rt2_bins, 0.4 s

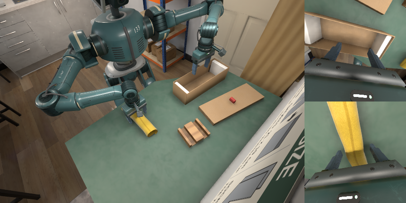R 387 -114 47, 1 0 -100, 18 -98 0, 84. L 368 290 161, 0 0 -100, 10 -99 0, 80. Base. Camera 812 -191 700, -57 23 -79, 48 88 -9

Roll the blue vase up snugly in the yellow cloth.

0 127 128 126 128 128 128 77 128 128 128 128 128 128 69 128 128 128
